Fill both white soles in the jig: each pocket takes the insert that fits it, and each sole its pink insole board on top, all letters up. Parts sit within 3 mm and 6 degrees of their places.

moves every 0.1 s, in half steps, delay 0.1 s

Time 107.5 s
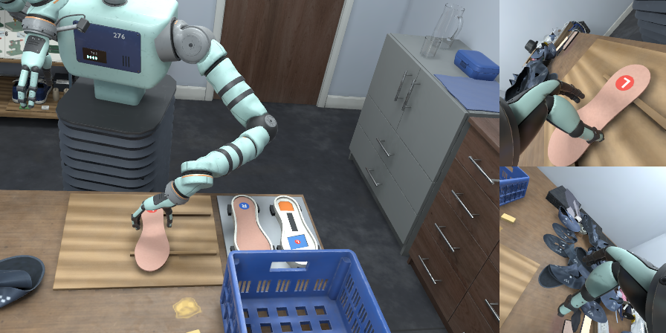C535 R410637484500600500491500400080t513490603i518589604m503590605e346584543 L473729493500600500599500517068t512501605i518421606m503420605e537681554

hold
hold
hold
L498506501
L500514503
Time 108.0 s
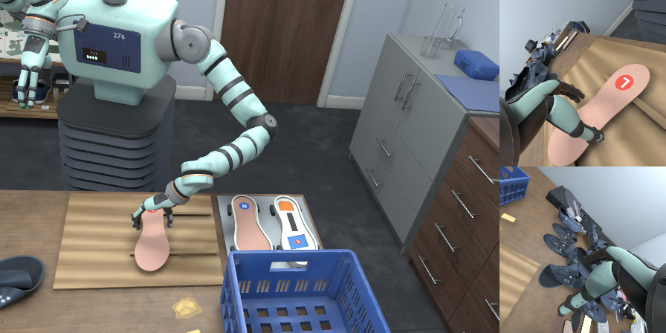C535 R410637484500600500491500400080t513490603i518589604m503590605e346584543 L473729493500600500599500517068t512501605i518421606m503420605e538681554

L500516503
L498514501
L497508502
hold
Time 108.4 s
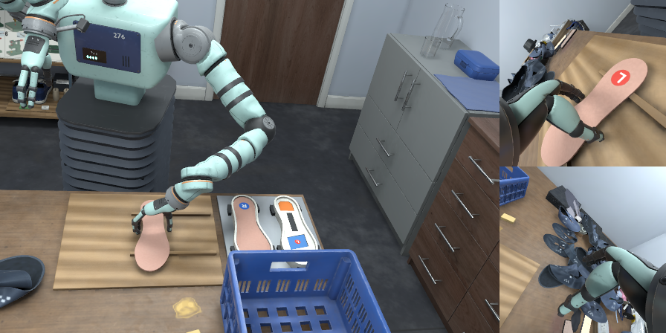C535 R410637484500600500491500400080t513490603i518589604m503590605e346584543 L473733493500600500599500517068t512501605i518421606m503420605e537683555

hold
Lt500497500i500502500m500503500
Lt500492500i500507500m500505500
Lt500495500i500509500m500505500
Lt500496500i500504500m500505500
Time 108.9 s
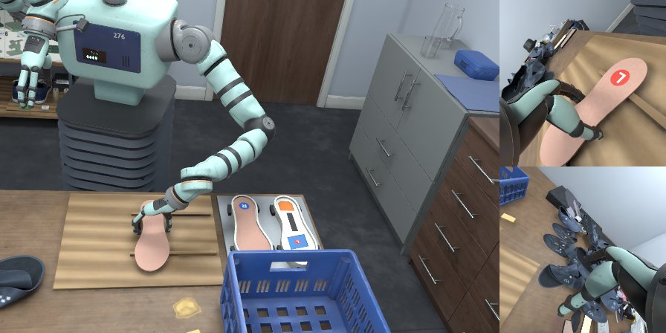C535 R410637484500600500491500400080t513490603i518589604m503590605e346584543 L473734493500600500599500517059t513496605i518425606m503424605e536683555

Lt500501500i500504500m500505500
Lt500499500i500500499m500500501
Lt500494500i500503500m500501500
Lt501488500i500504500m500502500
L498492501t501486499i500507500m500504499
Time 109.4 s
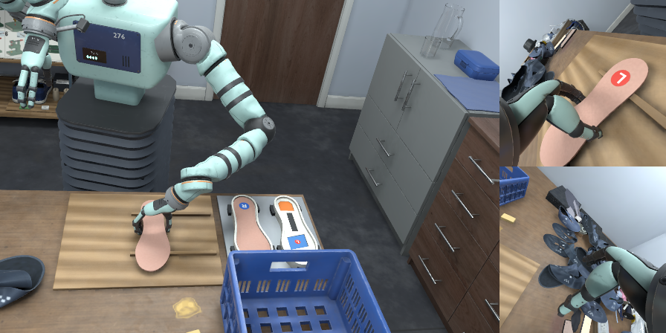C535 R410637484500600500491500400080t513490603i518589604m503590605e346584543 L473734493500600500599500517057t513496604i518428605m503426606e536683555

L498478501t500488500
L501460502t500487499i500509499m500506499
L505438503
L517426505i500509500
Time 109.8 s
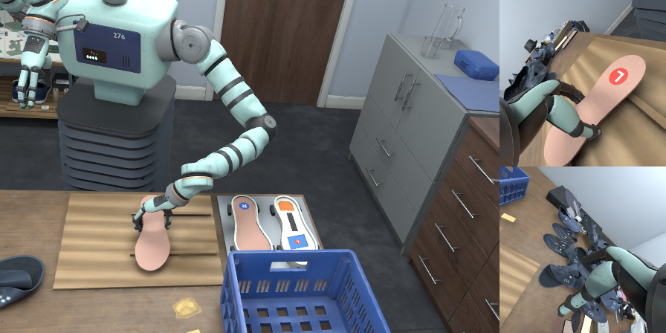C535 R410637484500600500491500400080t513490603i518589604m503590605e346584543 L473729493500600500599500517054t513494605i518429605m503426605e538681554

L547438511
L575460517
L592480519
L600492520e533476551
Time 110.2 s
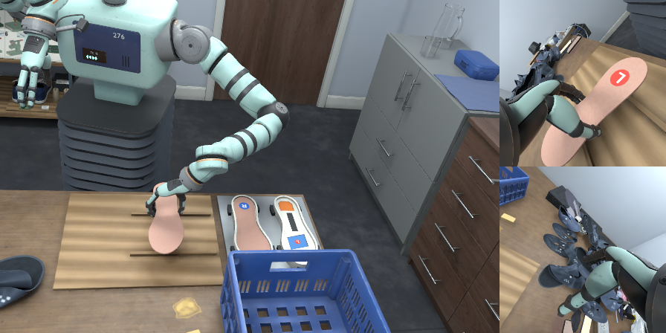C535 R410637484500600500491500400080t513490603i518589604m503590605e346584543 L481718494500600500599500517054t513494604i518429605m503426605e546671558

L603496520500500500500
L603498520
L603498520
L603498520
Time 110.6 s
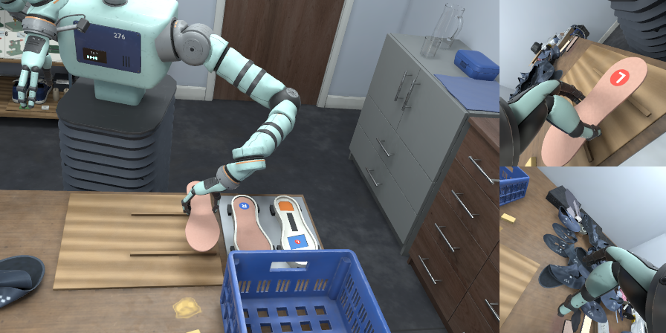C535 R410637484500600500491500400080t513490603i518589604m503590605e346584543 L503716499499600499598501517054t513494604i518429605m503426605e553665569

L603498523
L603498523
L604498522
L603498520
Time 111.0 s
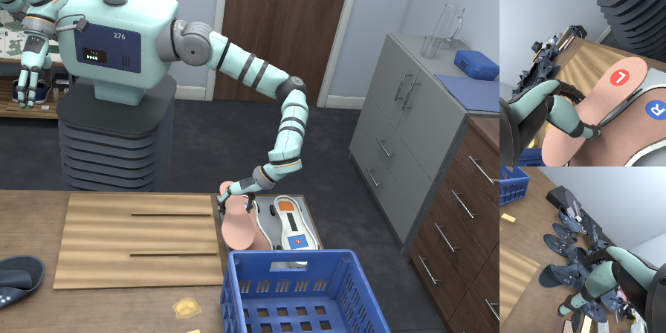C535 R410637484500600500491500400080t513490603i518589604m503590605e345584543 L528716503499600500599501517054t513494604i518429605m503426605e556660576

L603498520
L601500522
L601500522
L596502521
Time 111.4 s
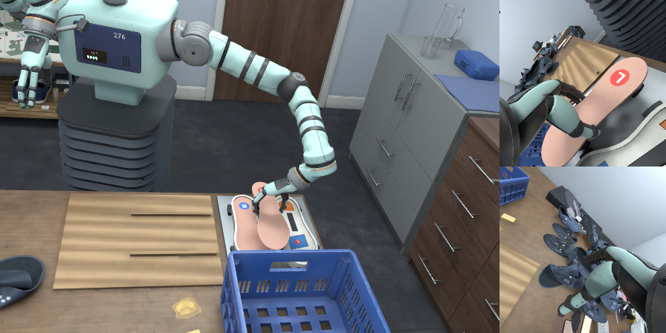C535 R410637484500600500491500400080t513490603i518589604m503590605e345584543 L551716507499600500599501517054t513494604i518429605m503426605e556658577

L575516517
L548530513
L523532507
L507526505
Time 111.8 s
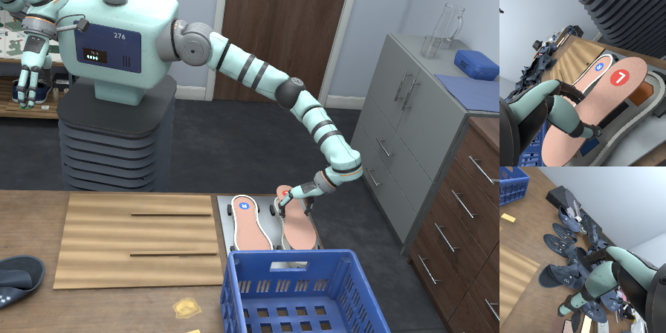C535 R410637484500600500491500400080t513490603i518589604m503590605e345584543 L568720511499600499599501517054t513494604i518429605m503426605e555660572

L498514504
L497502502
hold
hold
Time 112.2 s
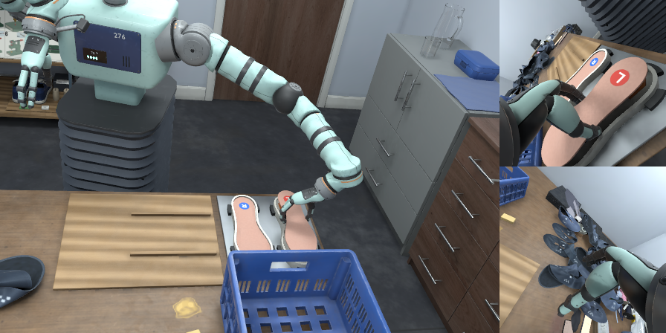C535 R410637484500600500491500400080t513490603i518589604m503590605e345584543 L569724511500600500599500517054t513494604i518429605m503426605e554663571

hold
L500498503503500500500
L498500504506498501500
L497502502506498501500
L498502501506500501500
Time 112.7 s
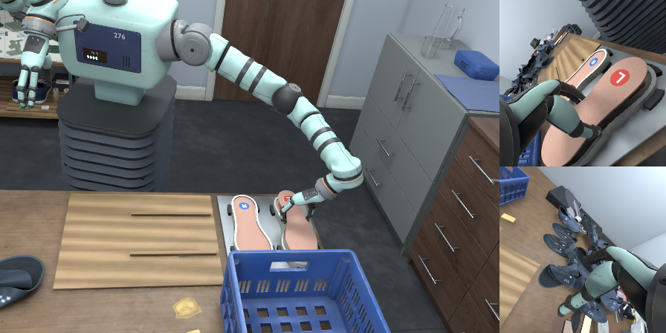C535 R410637484500600500491500400080t513490603i518589604m503590605e345584543 L569725511499600502598500518054t513494604i518429605m503426605e553663569

L498504504
L497506502
L497506502
L497506502
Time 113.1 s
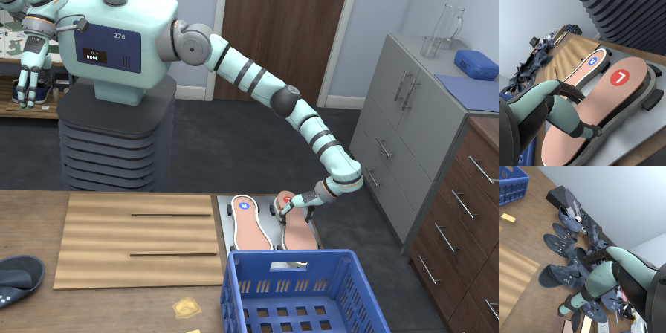C535 R410637484500600500491500400080t513490603i518589604m503590605e345584543 L569726511499600505598500518054t513494604i518429605m503426605e552664567

hold
L500498503
hold
hold
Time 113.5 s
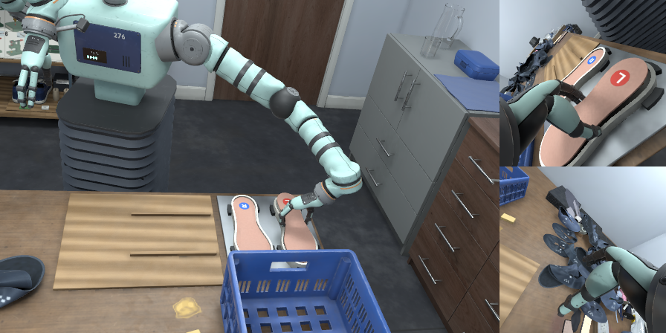C535 R410637484500600500491500400080t513490603i518589604m503590605e345584543 L569728511499600505598500518054t513494604i518429606m503426605e552665566

hold
L497498502t501490500i499506500m500504500
Lt500497500i500502500m500501500
Lt500501500i500499500m500499500
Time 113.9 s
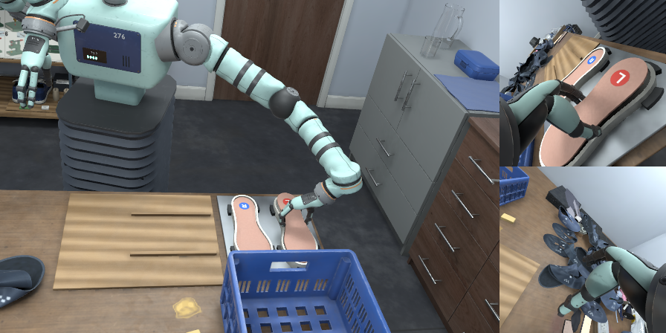C535 R410637484500600500491500400080t513490603i518589604m503590605e346584543 L569728511499600505598500518054t513494604i518429606m503427605e552665566

Lt500501500m500498500
Lt500501500i500498500m500497500
Lt500502500i500497500m500496500
Lt500502500i500497500m500496500
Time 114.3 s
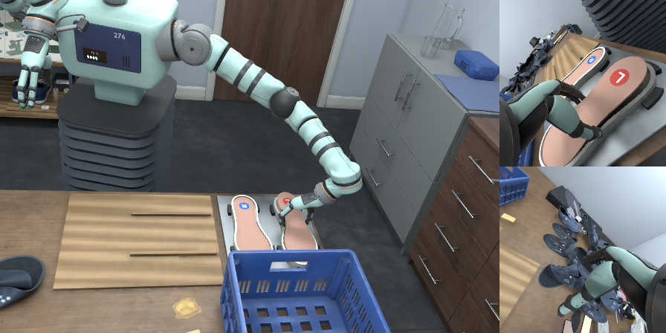C535 R410637484500600500491500400080t513490603i518589604m503590605e345584543 L569728511499600505598500518058t513497604i518428606m503426604e552665567

Lm500496501
Lm500496501
Li500498500m500500501
Lm500502500
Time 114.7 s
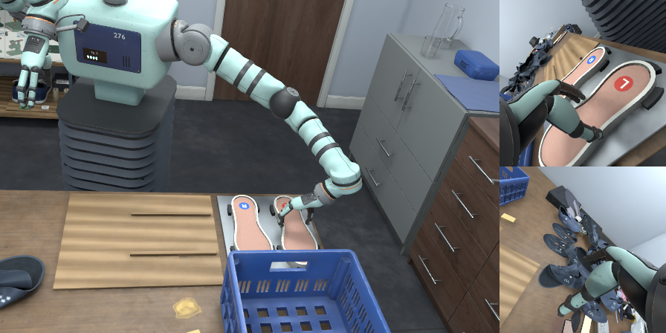C535 R410637484500600500491500400080t513490603i518589604m503590605e345584543 L569728511499600505598500518063t513498604i518425606m503421605e552665567

Li500499500
hold
L498494501t500503500i500497500m500498500
L498480501t500509500i500491500m500492500
L498462504t500511499i500491500m500488500
L493444508i500492499
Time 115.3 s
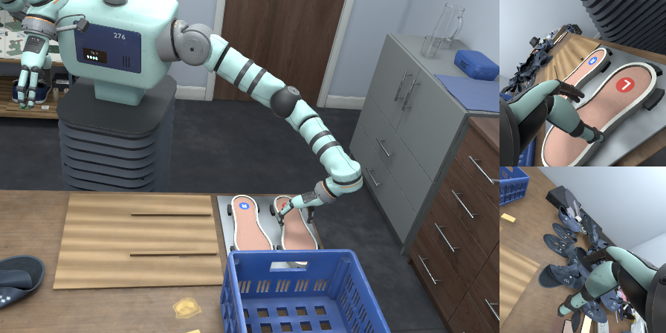C535 R410637484500600500491500400080t513490603i518589604m503590605e345584543 L569725511499600505598500518075t513505605i518416606m503418605e552664567

L487428513e518470532
L476424524497500500500e521464552
L463426537
L450432547497500502500i500499500
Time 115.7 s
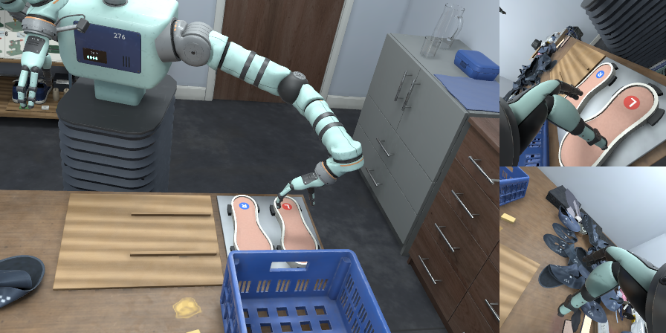C535 R410637484500600500491500400080t513490603i518589604m503590605e345584543 L565711514500600503598499518081t513510603i518412604m503411605e557657576

L444440552497500502500
L446448551497500502500
L454456544498500501500
L465466533498500501500
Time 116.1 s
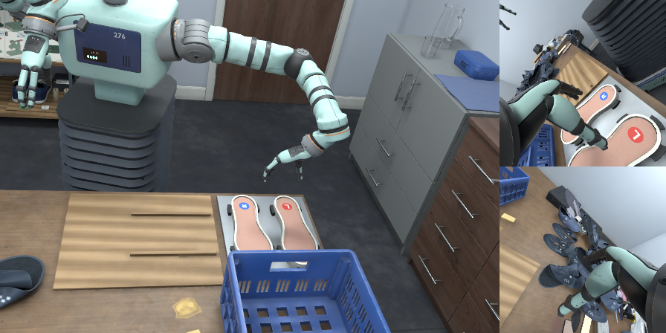C535 R410637484500600500491500400080t513490603i518589604m503590605e345584543 L556700523501600501598499518081t513510603i518411604m503410605e559646593

L477478523
L489488512
hold
hold
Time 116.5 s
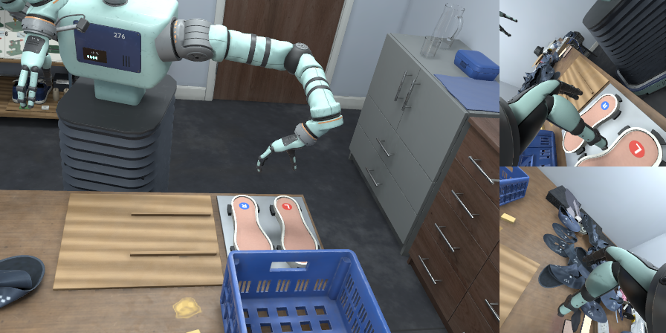C535 R410637484500600500491500400080t513490603i518589604m503590605e346584543 L550695528500600500598500518081t513510603i518411604m503410605e559645600

hold
L498496504
hold
hold
hold
